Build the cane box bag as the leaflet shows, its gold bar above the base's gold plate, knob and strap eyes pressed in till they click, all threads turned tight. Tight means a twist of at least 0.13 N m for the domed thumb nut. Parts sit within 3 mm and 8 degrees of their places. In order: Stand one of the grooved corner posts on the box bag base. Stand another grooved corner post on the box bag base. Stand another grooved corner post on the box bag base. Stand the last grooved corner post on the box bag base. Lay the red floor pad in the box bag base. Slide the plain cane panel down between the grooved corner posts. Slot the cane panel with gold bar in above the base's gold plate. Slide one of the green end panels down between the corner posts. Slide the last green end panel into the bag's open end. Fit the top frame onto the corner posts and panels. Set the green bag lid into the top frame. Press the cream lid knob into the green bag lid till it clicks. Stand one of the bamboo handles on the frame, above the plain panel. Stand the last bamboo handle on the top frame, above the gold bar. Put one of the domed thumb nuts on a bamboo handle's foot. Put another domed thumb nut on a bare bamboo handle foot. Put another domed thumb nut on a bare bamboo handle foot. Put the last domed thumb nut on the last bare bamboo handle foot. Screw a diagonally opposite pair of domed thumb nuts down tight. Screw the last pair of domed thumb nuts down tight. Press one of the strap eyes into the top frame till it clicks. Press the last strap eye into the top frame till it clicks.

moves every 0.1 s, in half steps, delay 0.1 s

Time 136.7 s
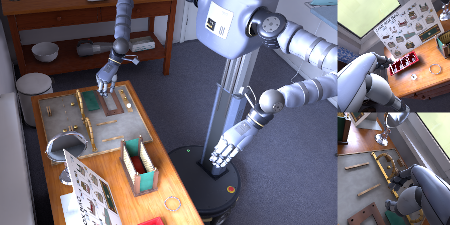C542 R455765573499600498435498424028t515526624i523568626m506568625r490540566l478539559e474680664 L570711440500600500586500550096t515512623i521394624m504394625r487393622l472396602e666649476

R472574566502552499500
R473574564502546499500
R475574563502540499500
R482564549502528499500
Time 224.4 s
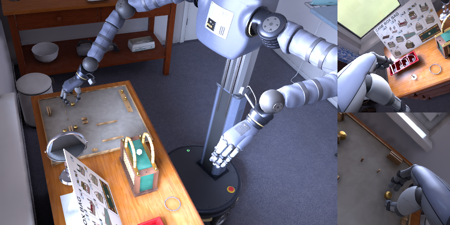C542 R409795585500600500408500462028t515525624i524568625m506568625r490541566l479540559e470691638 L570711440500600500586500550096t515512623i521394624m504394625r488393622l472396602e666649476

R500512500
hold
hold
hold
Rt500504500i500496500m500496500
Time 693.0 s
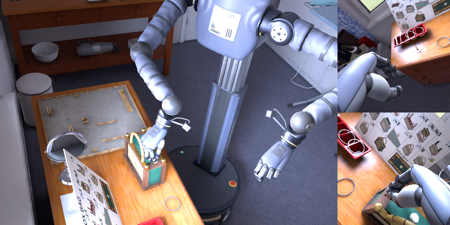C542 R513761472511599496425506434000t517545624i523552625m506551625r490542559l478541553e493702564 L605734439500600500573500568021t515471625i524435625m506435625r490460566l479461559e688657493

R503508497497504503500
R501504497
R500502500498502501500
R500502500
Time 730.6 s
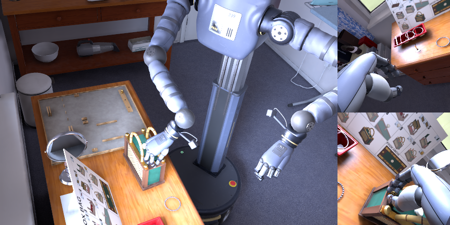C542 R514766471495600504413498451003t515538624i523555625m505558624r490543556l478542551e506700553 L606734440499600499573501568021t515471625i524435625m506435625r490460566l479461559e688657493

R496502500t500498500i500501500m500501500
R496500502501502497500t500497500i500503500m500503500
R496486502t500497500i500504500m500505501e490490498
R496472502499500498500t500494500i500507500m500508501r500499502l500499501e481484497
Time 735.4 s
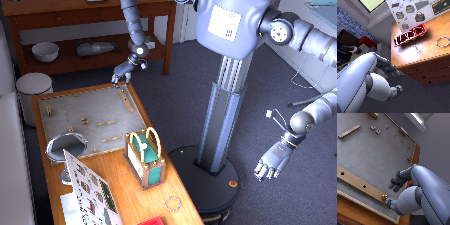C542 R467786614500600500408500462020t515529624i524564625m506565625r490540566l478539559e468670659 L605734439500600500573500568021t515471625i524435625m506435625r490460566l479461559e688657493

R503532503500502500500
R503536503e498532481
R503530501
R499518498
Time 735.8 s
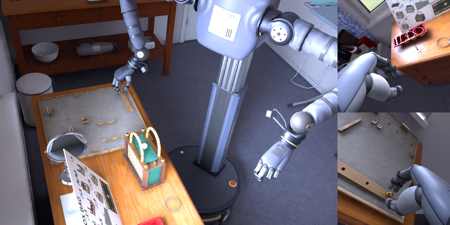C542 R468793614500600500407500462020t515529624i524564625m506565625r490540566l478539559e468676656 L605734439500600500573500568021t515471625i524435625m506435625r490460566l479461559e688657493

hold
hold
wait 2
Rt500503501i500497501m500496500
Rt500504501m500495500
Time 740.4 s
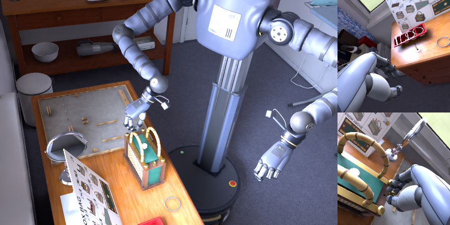C542 R491762513500600500411500454005t515536625i524556626m506557626r490542556l478542551e471699593 L605734439500600500573500568021t515471625i524435625m506435625r490460566l479461559e688657493

R503508497500502500500
R505512496498504501500
R505510496
R503506497500502500500
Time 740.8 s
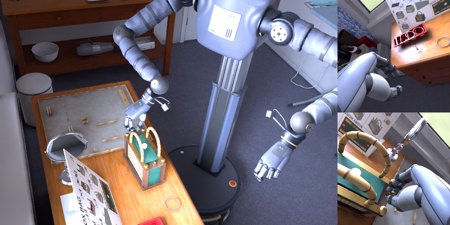C542 R492764513500600499410499456005t515536625i524556626m506557626r490542556l478542551e472700592 L605734439500600500573500568021t515471625i524435625m506435625r490460566l479461559e688657493

hold
R500502500
R500504500
R500506500
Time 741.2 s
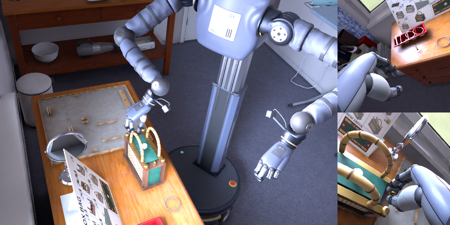C542 R492765512500600500410500456005t515536625i524556626m506557626r490542556l478542551e473701591 L605734439500600500573500568021t515471625i524435625m506435625r490460566l479461559e688657493

R500506500
R500508500
hold
hold
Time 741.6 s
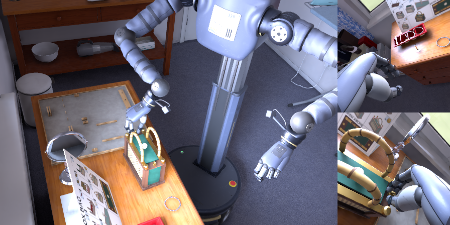C542 R492766512500600499410500456005t515536625i524555626m506557625r490542556l478542551e473701591 L605734439500600500573500568021t515471625i524435625m506435625r490460566l479461559e688657493

hold
Rt501508498i499496499m500496499
Rt500503499i500499499m500499499
Rt500499500i500501500m500501500
Rt500498500i500502500m500502500
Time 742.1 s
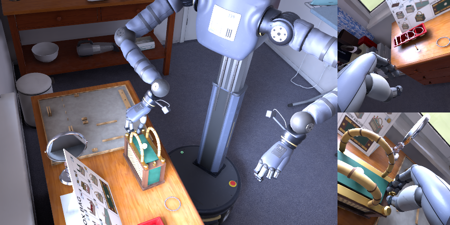C542 R492766512500600499410500456006t515535625i524556626m506557625r490542556l478542551e473701591 L605734439500600500573500568021t515471625i524435625m506435625r490460566l479461559e688657493

Rt500497500i500503500m500504500
Ri500503500
hold
Rm500504501
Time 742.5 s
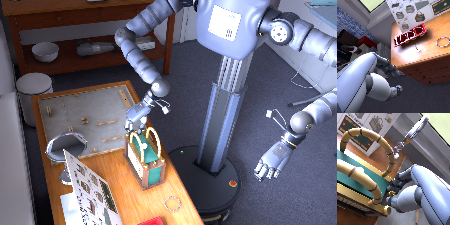C542 R492766512500600500410500456012t514532625i524560626m506558624r490542556l478542551e473701591 L605734439500600500573500568021t515471625i524435625m506435625r490460566l479461559e688657493

R499500498501500502500m500505501
R499498498508498503500
R498496496512498503500m500505502e501490478
R498498496510498502500m500505502
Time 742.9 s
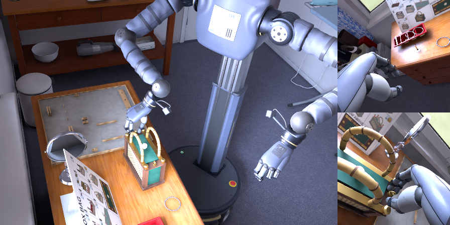C542 R492766512498600504410500456013t514532625i524560626m506561625r490542556l478542551e474701589 L605734439500600500573500568021t515471625i524435625m506435625r490460566l479461559e688657493

R499498498
hold
hold
Rt501506499i500494499m501497500r500498510l501497509
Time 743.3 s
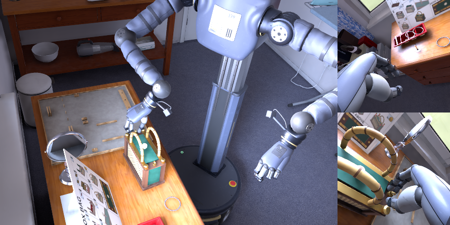C542 R492765512497600506411500455014t514532625i524560626m506562626r490542556l478542551e474700588 L605734439500600500573500568021t515471625i524435625m506435625r490460566l479461559e688657493

R497502499t501507500m501495500
Rt500506500i500494500m500494500
Rt500500499i499500500m500494500
Rt501505498i499499499m500498499
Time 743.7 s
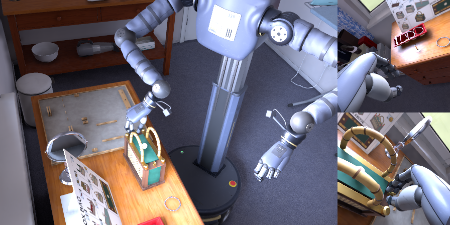C542 R492765512497600506411500455007t514535625i524555626m506558626r490540566l479539560e474700588 L605734439500600500573500568021t515471625i524435625m506435625r490460566l479461559e688657493

R500502500t501510497i499496498m500497497r500500499l500500499
Rt501513496i499495498m500496497r500500497l501500497
Rt501512497
Rt501511497r500500497l501501497
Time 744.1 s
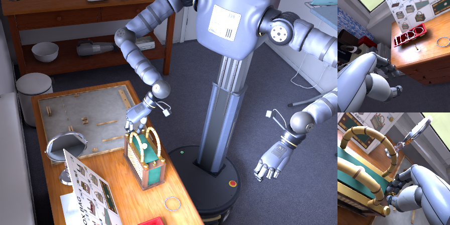C542 R492766512497600506411500455005t515537624i524555625m507558625r490540564l479539557e474700588 L605734439500600500573500568021t515471625i524435625m506435625r490460566l479461559e688657493

Rr500500497l501500497
Rm499495498l500500498
Rr500500497l500500498
hold
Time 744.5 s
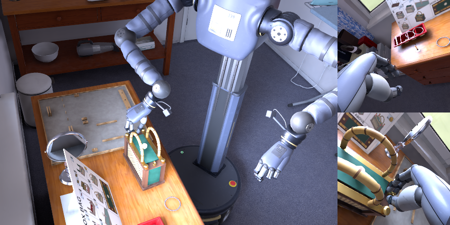C542 R492766512497600506411500455005t515537625i524555625m506558625r490540560l479539554e474700588 L605734439500600500573500568021t515471625i524435625m506435625r490460566l479461559e688657493

Rt501513496i499493498m500494498r500501497l500501498
R498500501500508500500t502519493i498490497m500491496l500501498
R498500501500514500500t502521492i498490496r500501498
R500504500500510500500t502521492m499490495r500501499l500501499
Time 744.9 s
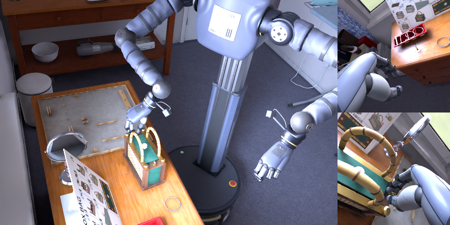C542 R492765512498600506408500460003t515537624i524554625m507557625r490541557l478540552e474701587 L605734439500600500573500568021t515471625i524435625m506435625r490460566l479461559e688657493

R500506500i497491496r500501499l500501499
R498508501t503524490m499488494r500501499
R498510501i497491497r500501499
R498512501t504524490
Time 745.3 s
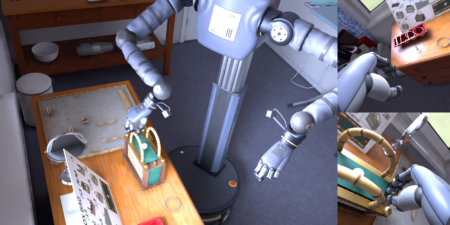C542 R492766512498600506408500461002t514538624i523553625m506557625r490542556l478541551e475701587 L605734439500600500573501568021t515471625i524435625m506435625r490460566l479461559e688657493

R498514501i498491496
R498516501
R498518501
R498520501
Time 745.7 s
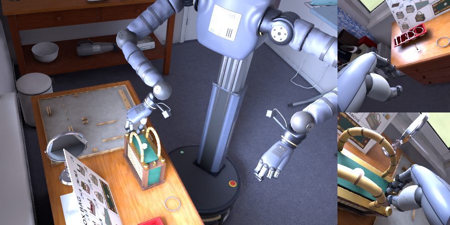C542 R492766512498600506408500461002t514538624i524552624m505557625r490542556l478541551e475701587 L605734439500600500573501568021t515471625i524435625m506435625r490460566l479461559e688657493

R496520502
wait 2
R496516502502500499500m500489495
R498510501t502512496i499496499m500495498
R498502501t500499500i500501500m500500501
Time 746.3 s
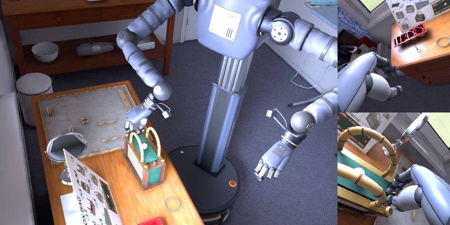C542 R492766512497600506408500461002t514537624i524552624m506557625r490542556l478541551e475702587 L605734439499600500573501568021t515471625i524435625m506435625r490460566l479461559e688657493

R496502502t500498500i500501500m500501500
R496500502t500497500i500502500m500503500
R499486503t500497500i500504500m500504500
R499470503t501494500i501509500m500508500r500499502l500499501
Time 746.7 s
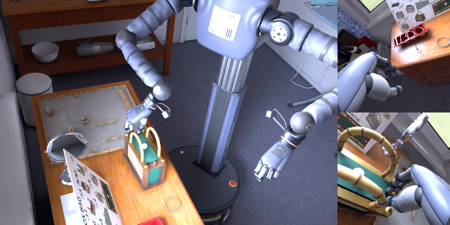C542 R492766512498600506408500461008t514534625i524555625m505559625r490542556l478541551e475701587 L605734439500600500573500568021t515471625i524435625m506435625r490460566l479461559e688657493

R499458503492490497500t501495500i500509500m500505500r500499504l501497503e478478514
R499458503489482494500t501497500m501502500l501498505e469472529
R499474503491488495500r500499506
R498490501l500500502
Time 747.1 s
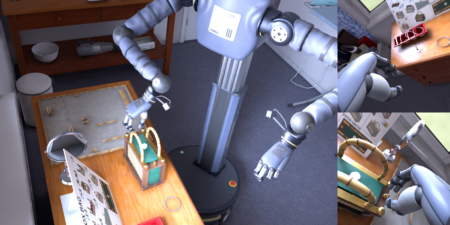C542 R492757512500600501411500454021t515529625i524564625m506565625r490541560l479539555e470697591 L605734439500600500573500568021t515471625i524435625m506435625r490460566l479461559e688657493

Ri500500501r500499505l500500502
Rr500500502
R502500499r500500502l500500502
Rt500501500
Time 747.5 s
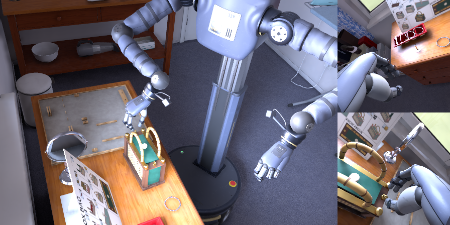C542 R492757512500600500411500454021t515529625i524564626m506565625r490540565l478539558e470697591 L605734439500600500573500568021t515471625i524435625m506435625r490460566l479461559e688657493

R501500502l501500502
R501500502
hold
hold
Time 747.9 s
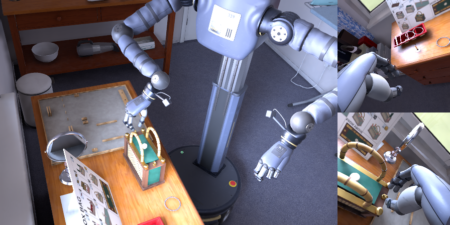C542 R492757512500600500411500454020t515530625i524564626m506565625r490540566l479539560e470697591 L605734439500600500573500568021t515471625i524435625m506435625r490460566l479461559e688657493

R508478514500496500500
R520456531500492500500
R529446553500488500500
R540448568500484500500e478482535
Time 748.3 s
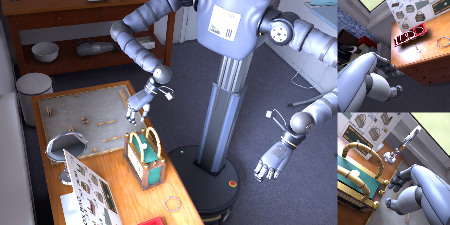C542 R496749518500600500414500449020t515530625i524564626m506565625r490540566l479539560e468695595 L605734439500600500573500568021t515471625i524435625m506435625r490460566l479461559e688657493

R545452574500484500500e480482535
R545460574502484499500
R537478562502488499500
R529498547502492499500
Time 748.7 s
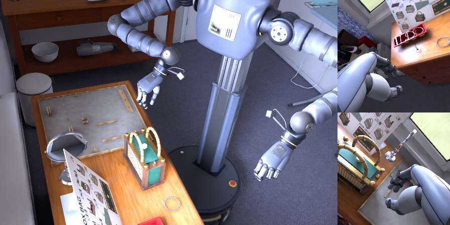C542 R505741534500600500420500440020t515530625i524564626m506565625r490540566l479539560e464693603 L605734439500600500573500568021t515471625i524435625m506435625r490460566l479461559e688657493

R515504524
hold
hold
hold
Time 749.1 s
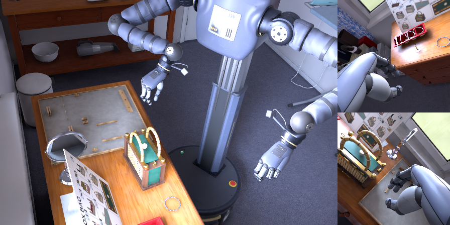C542 R507741537500600500421500439020t515530625i524564626m506565625r490540566l479539560e465693604 L605734439500600500573500568021t515471625i524435625m506435625r490460566l479461559e688657493

hold
hold
hold
hold
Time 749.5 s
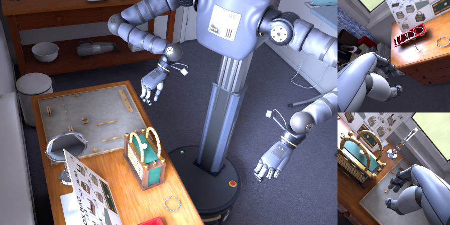C542 R507741537500600500421500439020t515530625i524564626m506565625r490540566l479539560e465693604 L605734439500600500573500568021t515471625i524435625m506435625r490460566l479461559e688657493

hold
hold
hold
hold
